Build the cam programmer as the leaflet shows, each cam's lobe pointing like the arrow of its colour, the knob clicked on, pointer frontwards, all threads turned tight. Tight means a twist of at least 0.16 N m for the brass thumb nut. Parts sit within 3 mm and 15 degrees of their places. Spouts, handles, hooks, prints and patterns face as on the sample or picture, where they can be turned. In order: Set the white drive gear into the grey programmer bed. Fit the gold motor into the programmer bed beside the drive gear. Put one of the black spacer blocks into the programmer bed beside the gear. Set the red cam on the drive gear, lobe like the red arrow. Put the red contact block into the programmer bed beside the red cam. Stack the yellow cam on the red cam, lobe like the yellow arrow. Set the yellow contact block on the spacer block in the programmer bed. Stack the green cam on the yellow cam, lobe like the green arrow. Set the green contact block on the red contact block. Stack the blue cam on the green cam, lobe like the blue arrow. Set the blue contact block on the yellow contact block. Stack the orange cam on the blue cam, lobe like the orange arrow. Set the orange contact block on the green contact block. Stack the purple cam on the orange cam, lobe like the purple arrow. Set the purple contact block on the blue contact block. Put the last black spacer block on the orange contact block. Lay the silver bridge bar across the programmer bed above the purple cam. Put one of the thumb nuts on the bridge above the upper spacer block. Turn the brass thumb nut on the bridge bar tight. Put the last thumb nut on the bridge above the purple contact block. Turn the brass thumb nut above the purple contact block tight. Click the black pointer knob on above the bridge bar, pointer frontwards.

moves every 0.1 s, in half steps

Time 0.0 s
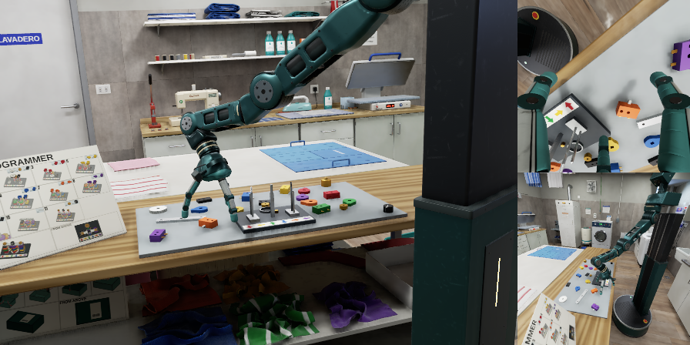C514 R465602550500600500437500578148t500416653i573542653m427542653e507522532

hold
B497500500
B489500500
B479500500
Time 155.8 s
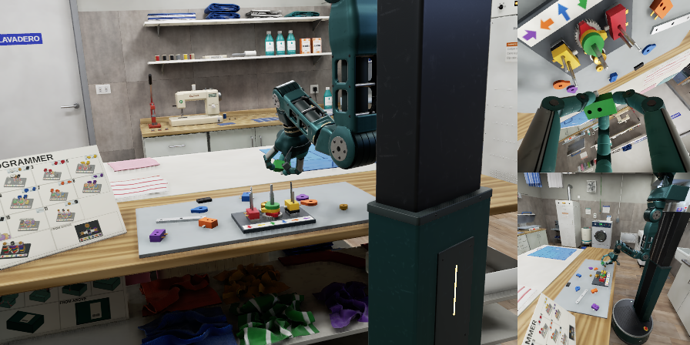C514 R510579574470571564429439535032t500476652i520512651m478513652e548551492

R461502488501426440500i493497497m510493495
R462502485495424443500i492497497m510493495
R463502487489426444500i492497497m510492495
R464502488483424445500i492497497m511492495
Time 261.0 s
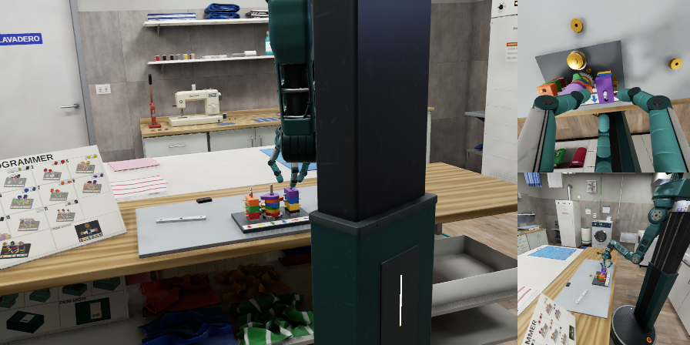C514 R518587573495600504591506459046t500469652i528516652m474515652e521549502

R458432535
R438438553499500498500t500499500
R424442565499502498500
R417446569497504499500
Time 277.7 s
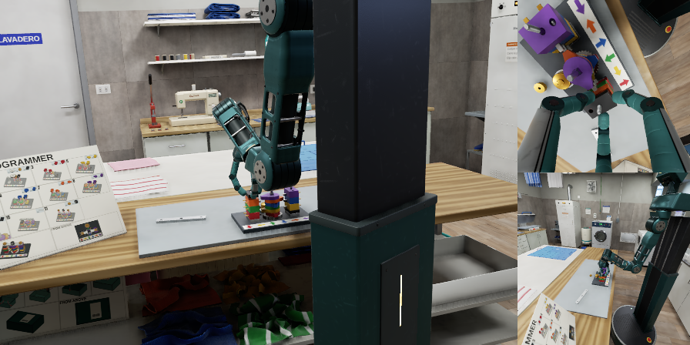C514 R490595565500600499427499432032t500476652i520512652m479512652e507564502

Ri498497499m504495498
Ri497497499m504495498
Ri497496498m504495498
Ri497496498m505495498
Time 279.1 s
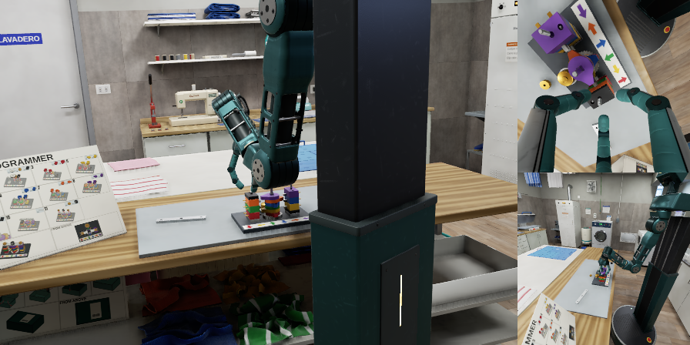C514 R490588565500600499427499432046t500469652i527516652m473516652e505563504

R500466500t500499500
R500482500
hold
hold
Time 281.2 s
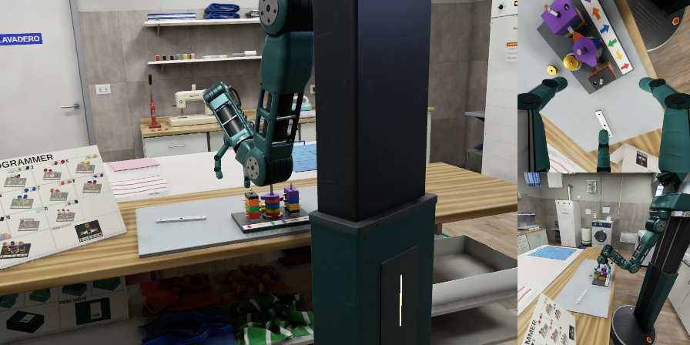C514 R482583568498600506427502432116t500432653i557533653m443533652e502562507

R437498522506504506500t500506500i490494500m510494500
R433498524505504504500t500507500i490494500m511494500
R433498524505504504500t500508500i490494500m511494500
R431498525504504507500t500509500i490494499m510494498
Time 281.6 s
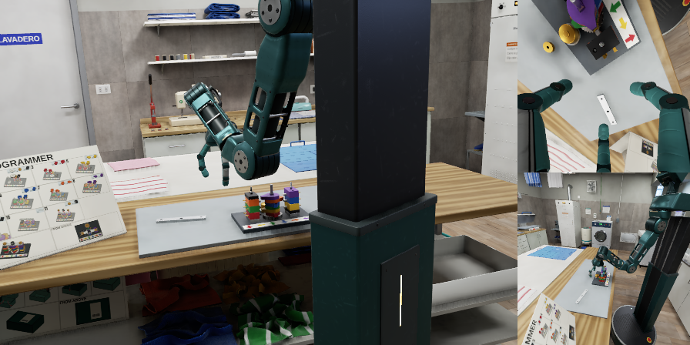C514 R468583573495599510425503434092t500440653i545526653m456525652e494559512

R431498525503506505500t500509500i490494494m510494493
R431498525502508503500t500509499i490494489m510494488
R433498524499508503500t500509500i489494486m510494487
R431496525496508500500t500512494i496498493m504498493
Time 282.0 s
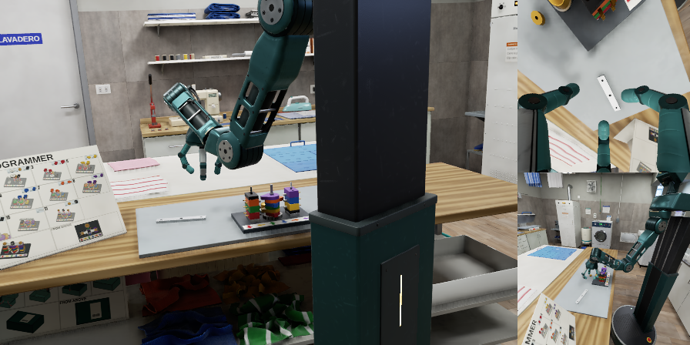C514 R452582579493599511421501439063t500451652i531518642m470517641e484553518

R435496523492508498500t500512490i497498494m503498495
R438498521489508497500t500511487
R447500520490506494500t500509493i497498498m502499498
R457498517492506493500t500510499i490494495m510494495
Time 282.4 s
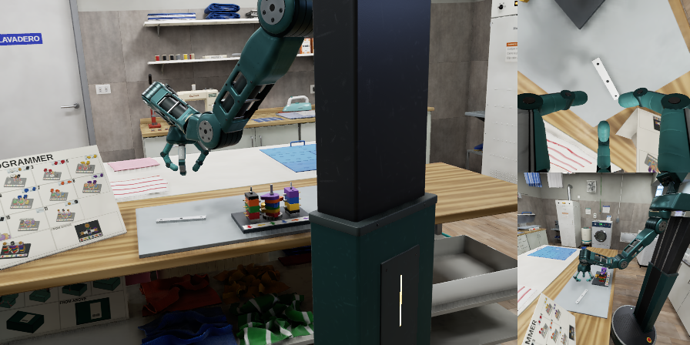C514 R439582583497600504418500443048t500466640i527516637m473516636e473541526

R469498510493504495500t500498502i499500500m499500500
R481498506494502497500t500499496i502501501
R490500503496502497500t500498496i505503502m495503502
R498500501
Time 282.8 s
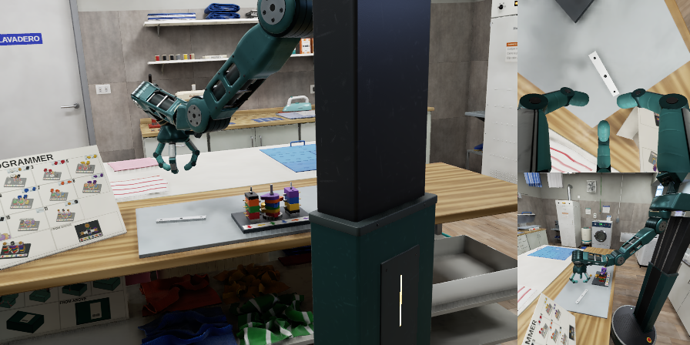C514 R434582585500600500416500446046t500468638i526515636m473515636e467533531

Rt500501498
hold
hold
R500506500
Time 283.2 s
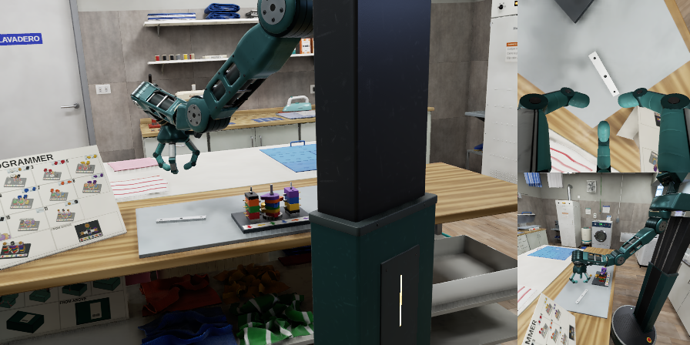C514 R434582585500600500416500446046t500469636i527516636m473516636e467533531

R500518500e500516500
R500532500e500534500
R500544500e500544500
R500552500e502544499
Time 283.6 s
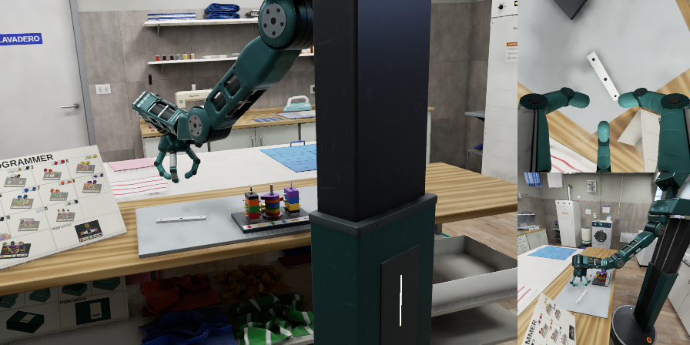C514 R434590585500600500416500446046t500469636i527516636m473516636e467540530

R500548500e502542499
R500540500e500540500
R500538500e500540500
R500540500e500540500
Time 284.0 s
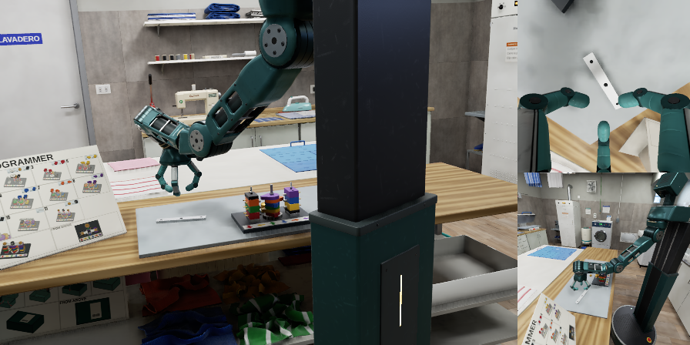C514 R434600585500600500416500446046t500469636i527516636m473516636e467549530

R500540500e500540500
R500540500e500540500
R500538500e500540500
R500534500e500538500
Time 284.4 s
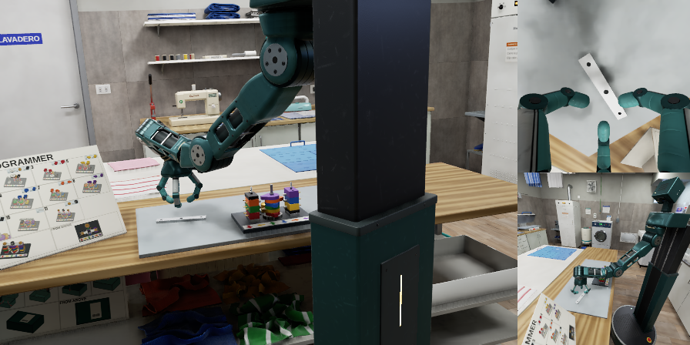C514 R434608585500600500416500446046t500469636i527516636m473516636e467558530

R500526500e498536501
R500514500e498524501
hold
hold
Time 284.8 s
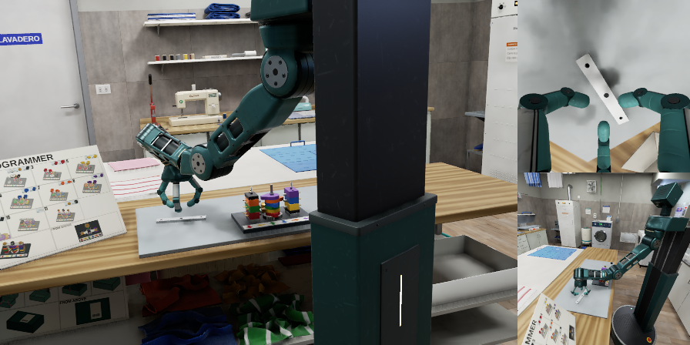C514 R434611585500600500416500446046t500469636i527516636m473516636e467563530

R500500500
hold
hold
R501510502
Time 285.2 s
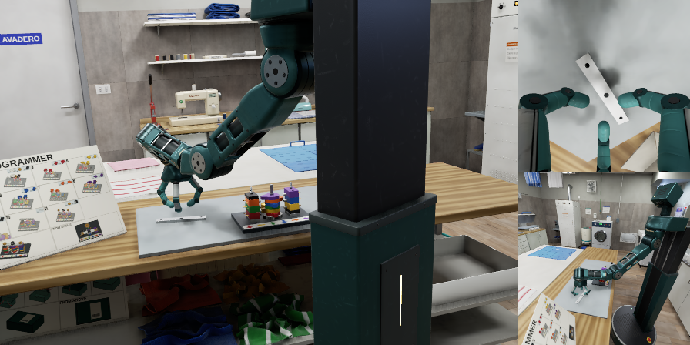C514 R434611585500600500416500446046t500469636i527516636m473516636e467563531

R501524502
R503534501
R500538500
R500534500
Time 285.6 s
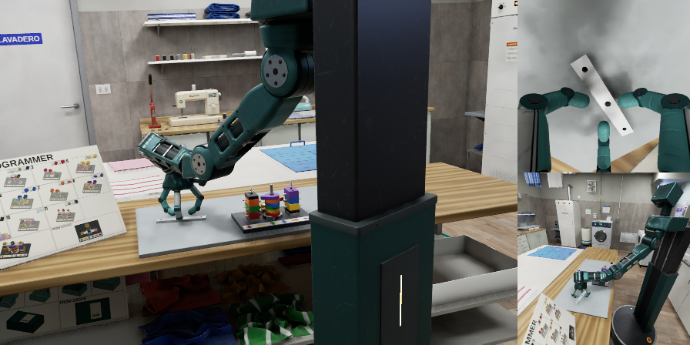C514 R434618585500600500416500446046t500469636i527516636m473516636e468563530

R500526500
R500518500
R500512500
R500512500
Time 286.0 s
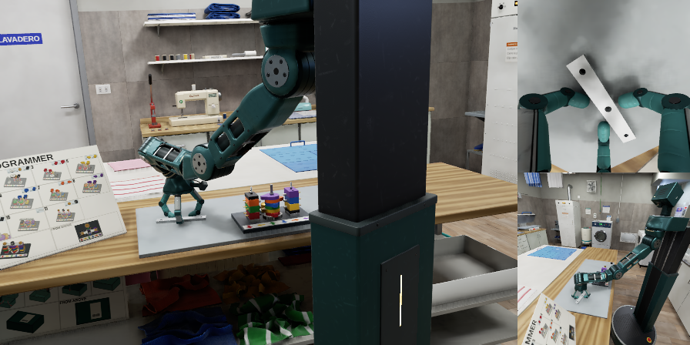C514 R434621585500600500416500446046t500469636i527516635m473516636e468563530

Rt500502501i497498501m503498501
R500512500t500504501
hold
Rt500505501i496498501m504498501
Rt500504500m504498500
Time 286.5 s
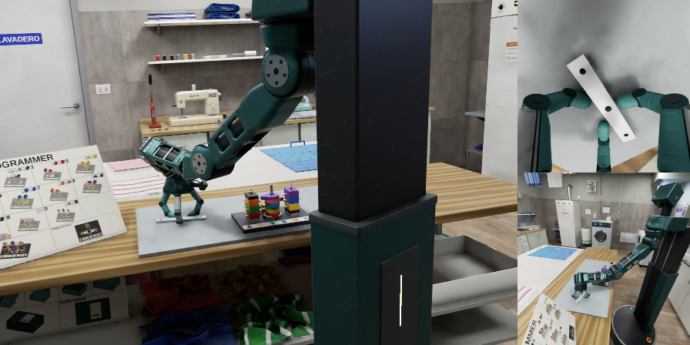C514 R434621585500600500416500446042t500472636i526515636m475515636e468563530

Rt500504500i496498500m504498500
Ri496498500m504498500
Rt500503500m504498500
Ri496498501
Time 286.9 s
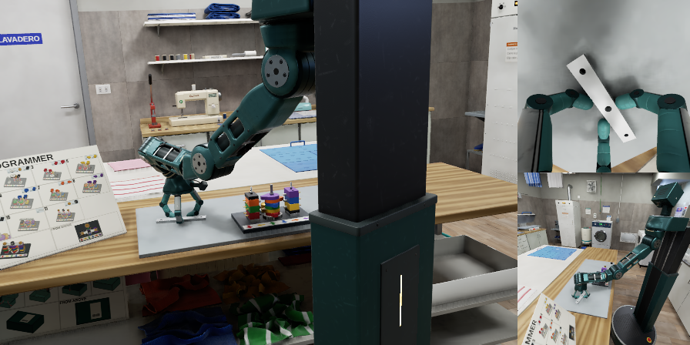C514 R434621585500600500416500446035t500475636i523513636m478512636e468563530

Ri496498501m504498501
Rt500503501
Rt500503500i500500501m500500501
Rt500504500
hold
Rt500499500
Rt500500499i497498499m503498498
Rt500502498i495497498m505497497
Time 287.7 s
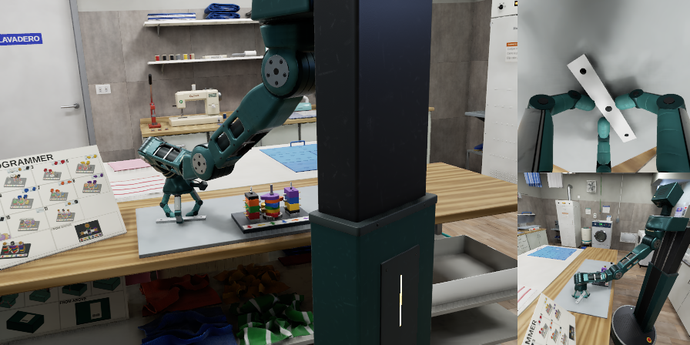C514 R434621585500600500416500446032t500477636i523513636m480512636e468563530

Rt500502499m505497498
hold
hold
hold
R500502500e503498496
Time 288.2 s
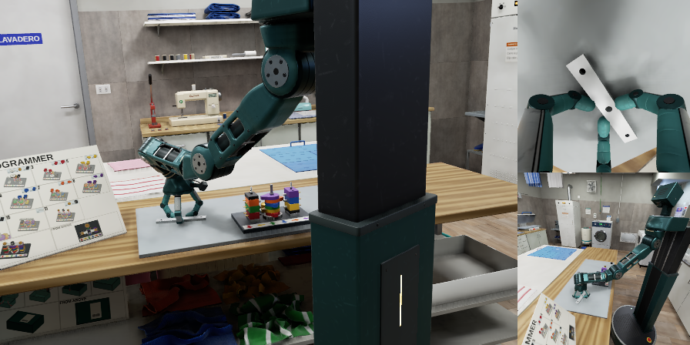C514 R434621585500600500416500446030t500478635i523513635m482511635e468563530

R500492500e503486496
R500476500e501472497
R500458500e502464499
R502450499e502462499
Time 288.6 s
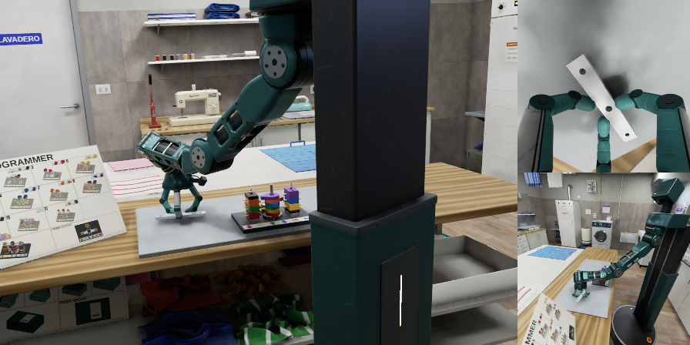C514 R434616585500600500416500446029t500478635i523513636m482510635e468558530

R502454499e502462499
R500462500e502462499
R500464500e500462500
R500460500e500462500
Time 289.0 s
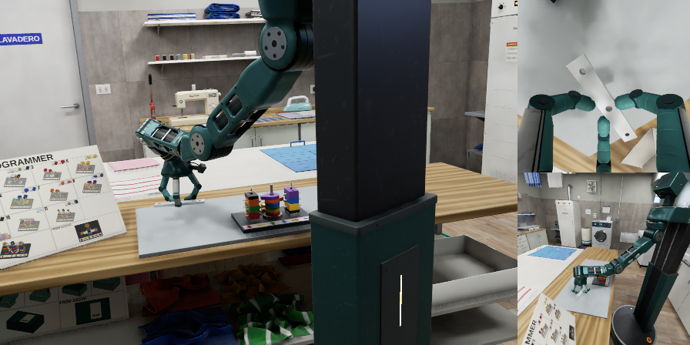C514 R434606585500600500416500446029t500478635i523513636m482510635e468549530

R500460500e500462500
R500464500e500464500
R500466500e502466499
R500466500e502466499
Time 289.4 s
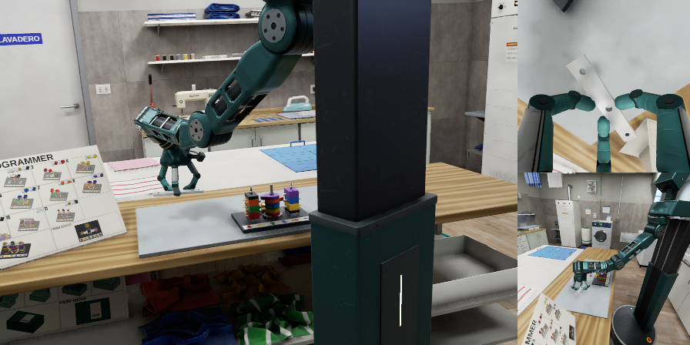C514 R434598585500600500416500446029t500478635i523513636m482510635e468541530

R500466500e502464499
R500466500e502464499
R500464500e502464499
R500462500e502464499
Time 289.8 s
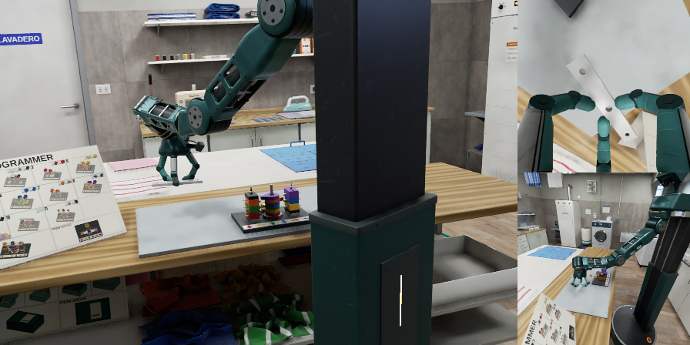C514 R434590585500600500416500446029t500478635i523513636m482510635e468534530

R500464500e502464499
R500464500e502464499
R500464500e502464499
R500466500e502464499
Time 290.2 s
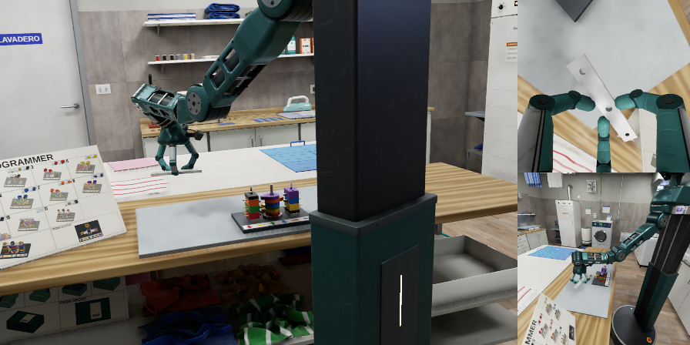C514 R434582585500600500416500446029t500478635i523513636m482510635e468526530

R500470500e502464499
R500480500e502466499
R500490500e503480498
hold
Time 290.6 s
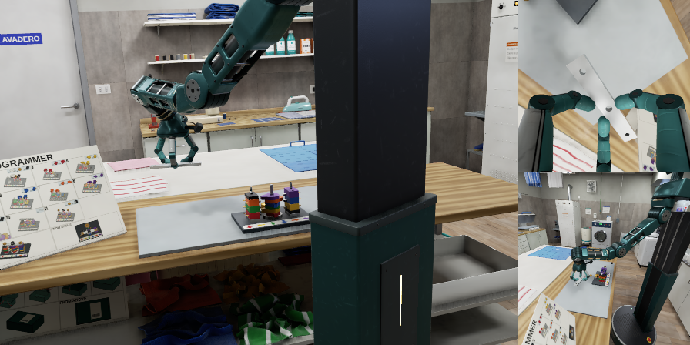C514 R434578585500600500416500446029t500478635i523513636m482510635e468519530

hold
hold
hold
R519500496500496500500
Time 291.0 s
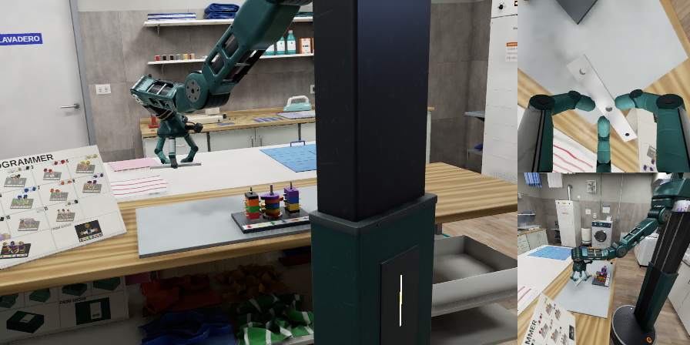C514 R435578585500600500416500445029t500478635i523513636m482510635e468519530

R539502492500494500500
R567506488500490500500
R588506485500488500500
R604508481500486500500
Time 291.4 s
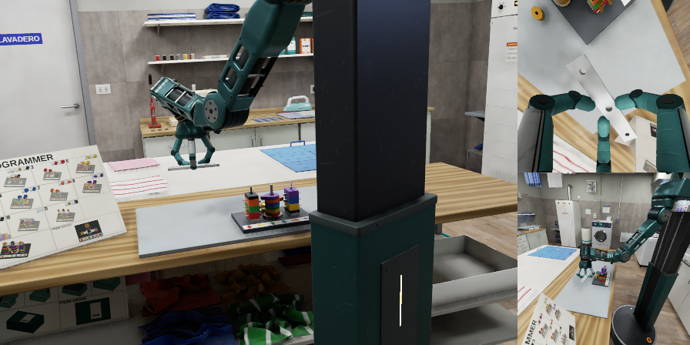C514 R451579582500600500421500439029t500478635i523513636m482510635e479531524

R611510481500486500500
R613510480500488500500
R613510480500490500500
R613510480499492498500
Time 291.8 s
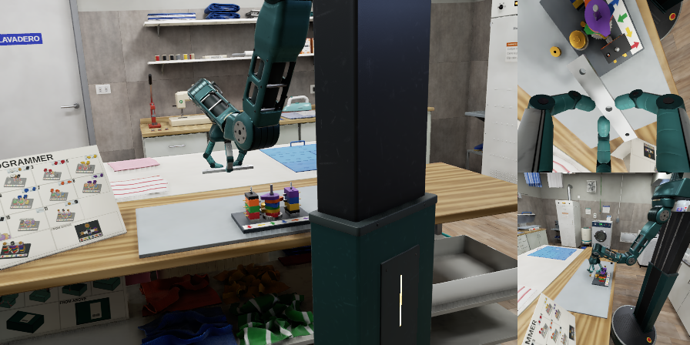C514 R476582578499600500427499432029t500478635i523513636m482510635e496543514

R613510480501494497500
R605512482502494499500
R594512484
R571510488
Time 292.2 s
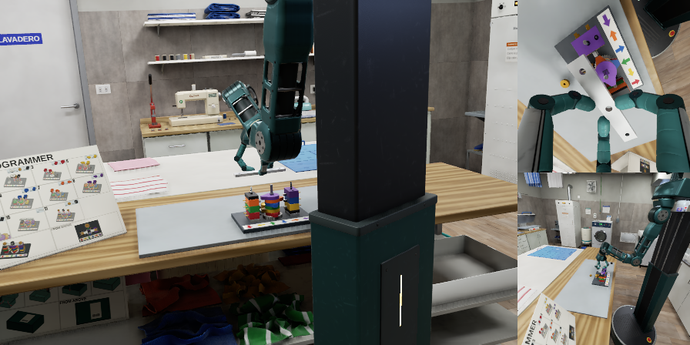C514 R498584574499600500429500430029t500478635i523513636m482510635e508548505

R550512490
R528512493
R514512497
R504510500
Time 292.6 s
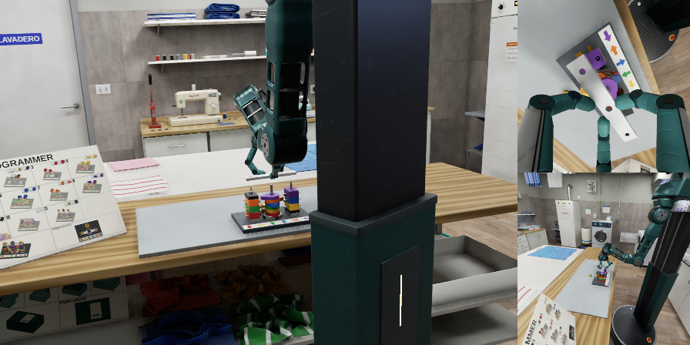C514 R504587573500600500429500430029t500478635i523513636m482510635e511549501

R501508502
R500504500
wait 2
R500500500
hold
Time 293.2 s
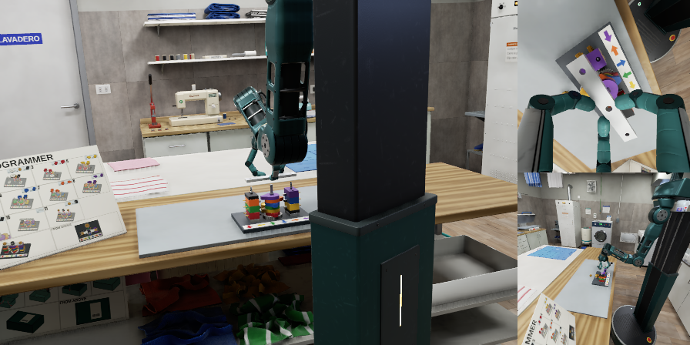C514 R504588573500600500429500430029t500478635i523513636m482510635e511549500

R500504500
R502510499499500503500
R502512499
R500512500
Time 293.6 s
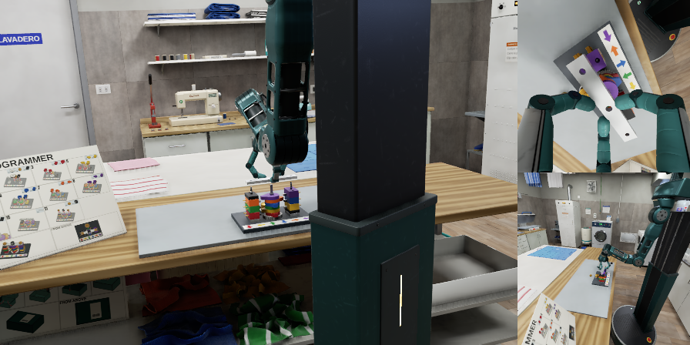C514 R504590573499600500429499430029t500478635i523513636m482510635e512549500

R497514499
R499514498
R500516500
R501516502
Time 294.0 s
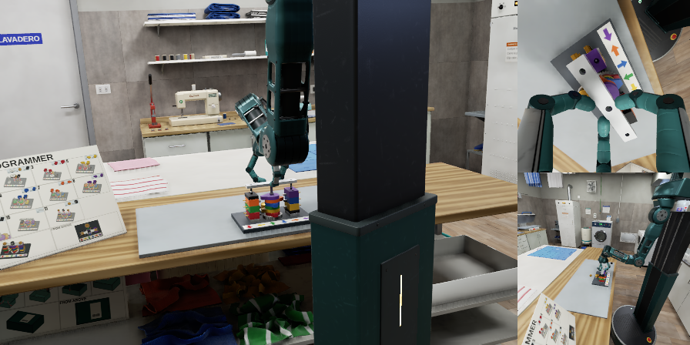C514 R504593573499600500429499430029t500478635i523513636m482510635e512550499

R500516500
R500516500
R500516500
R500514500
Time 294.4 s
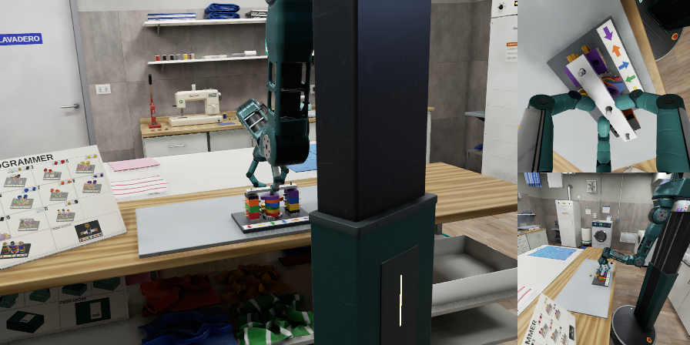C514 R504597573499600500429499430029t500478635i523513636m482510635e512550499

R500508500
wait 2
R499502498t500500499m501499499
Rt500497500i499500499m497502500
R500502500t500492501i503502500m493504501
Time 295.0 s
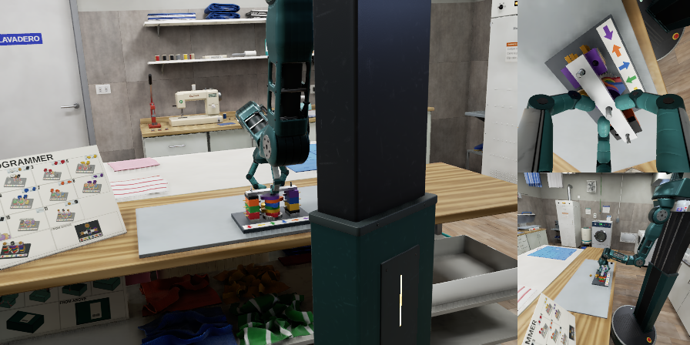C514 R504598573499600500429499430030t500477635i523513636m482511635e512550498

R500500500t500492502i504502501m492505501
R500492500t500493501i504503501m493504501
R500484500t500497501
R500472500t500499500i501501500
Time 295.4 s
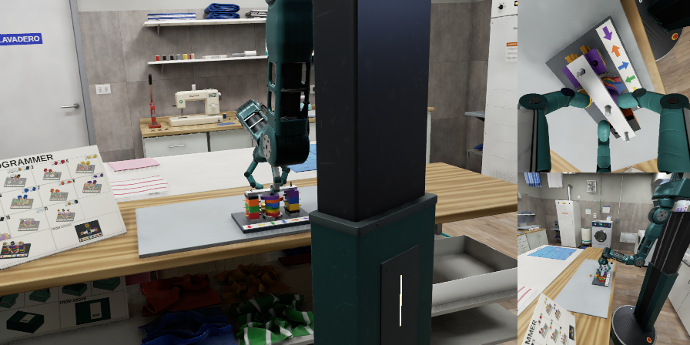C514 R504597573499600500429499430046t500469637i527515636m473515636e512550498

R500460500
R498458501
R498466501
R500480500
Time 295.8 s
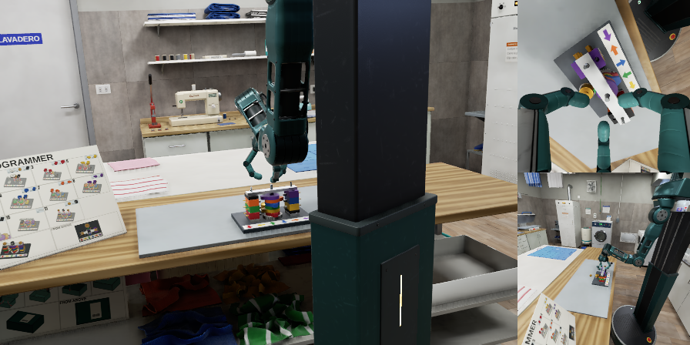C514 R504588573499600500429499429046t500469637i527516636m473516636e511549500

hold
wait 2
Rt500498502i502501502m499501502
Rt500488511i511506511m489506511
Rt500470516i528516517m472516517
